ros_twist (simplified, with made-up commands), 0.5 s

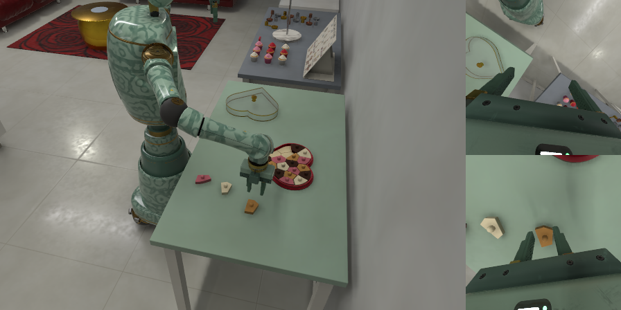R 365 -655 935, 0 0 -100, 88 -47 -1, 37. L 334 299 1220, 0 0 -100, 0 100 0, 110. Base. Camera 149 -1448 1842, 12 73 -67, 99 -16 1

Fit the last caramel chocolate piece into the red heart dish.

right_twist: {linear: {x: -0.035, y: -0.047, z: -0.007}, angular: {x: 0.00, y: 0.00, z: -0.10}}
right_gripper: {position: 0.037}
left_twist: {linear: {x: 0.000, y: 0.000, z: 0.000}, angular: {x: 0.00, y: 0.00, z: 0.00}}
left_gripper: {position: 0.110}
cmd_vel: {linear: {x: 0.000, y: 0.000}, angular: {z: 0.000}}
